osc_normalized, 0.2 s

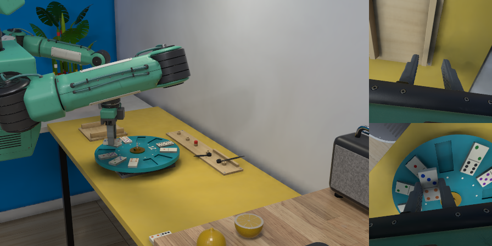R 407 6 861, 0 0 -100, 52 85 0, 29. L 514 418 844, 0 0 -100, 2 100 0, 42. Base. Camera -94 -1458 1461, 44 83 -33, 88 -47 0

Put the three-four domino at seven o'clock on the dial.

[-0.029, 0.189, -0.128, 0.002, -0.005, 0.031, 0.71, 0.000, 0.000, 0.000, 0.000, 0.000, 0.000, 0.24, 0.000, 0.000, 0.000]
